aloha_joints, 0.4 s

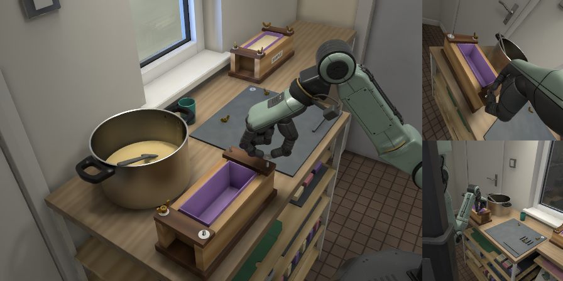R joints 23 5 136 2 -104 -2, 493 -148 135, 0 0 -100, 94 -35 0, 5, tips 22 38 129, 24 71 131, 8 53 81, -13 49 72. Torso joints 582. Base. Camera 757 498 703, -17 -78 -60, -97 24 -4
[0.402, 0.081, 2.375, 0.029, -1.811, -0.033, 0.04, 0.022, 0.038, 0.129, 0.024, 0.071, 0.131, 0.008, 0.053, 0.081, -0.013, 0.049, 0.072, 0.582, 0.000, 0.000, 0.000]

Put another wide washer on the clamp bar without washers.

[0.385, 0.064, 2.374, -0.005, -1.785, -0.046, 0.00, 0.022, 0.041, 0.128, 0.024, 0.068, 0.130, 0.008, 0.053, 0.081, -0.014, 0.049, 0.072, 0.582, 0.000, 0.000, 0.000]
